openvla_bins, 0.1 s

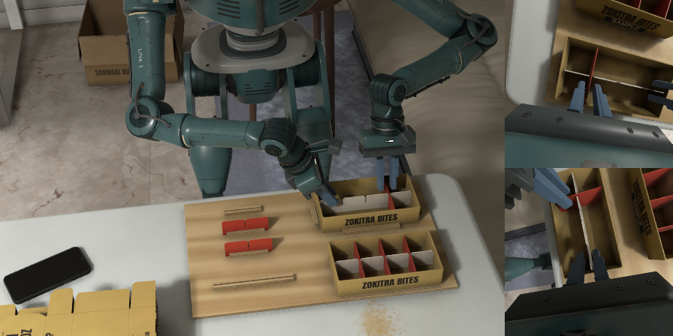R 164 60 1761, 54 58 61, 11 67 -74, 16. L 286 33 1788, 5 92 40, -99 9 -8, 16. Base. Camera 1301, -4 -74 -67

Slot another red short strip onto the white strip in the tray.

116 123 120 127 127 129 60 128 121 120 128 128 128 61 128 128 128
